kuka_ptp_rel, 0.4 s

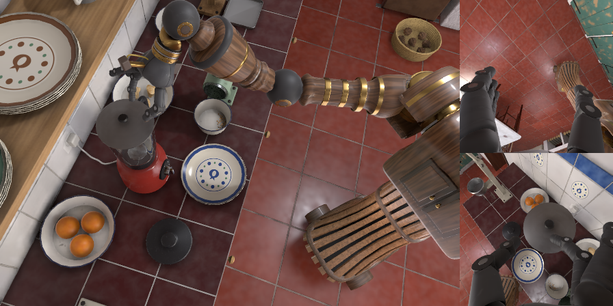R joints 80 33 56 -149 106 -111, 731 -527 450, 58 11 -81, 12 -99 -5, 49, tips 0 -36 145, 23 102 129, 0 31 147, -23 102 129. L joints -2 133 71 -48 101 -104, 425 602 530, 0 0 -100, 0 -100 0, 126, tips 0 76 145, 23 -74 147, 0 -74 147, -23 -74 147. Torso joints 800. Camera 793 -51 1195, -24 -33 -91, -88 47 6

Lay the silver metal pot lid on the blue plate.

R: PTP_REL {A1 1.00, A2 -1.13, A3 -2.50, A4 -2.16, A5 -0.73, A6 -4.47}
R: GRIP(37.0)
R: SET_thumb({thumb_x 0.0, thumb_y 6.8, thumb_z -0.3})
R: SET_index({index_x 0.0, index_y -2.9, index_z 2.7})
R: SET_middle({middle_x 0.0, middle_y -9.6, middle_z -2.0})
R: SET_ring({ring_x 0.0, ring_y -2.9, ring_z 2.7})
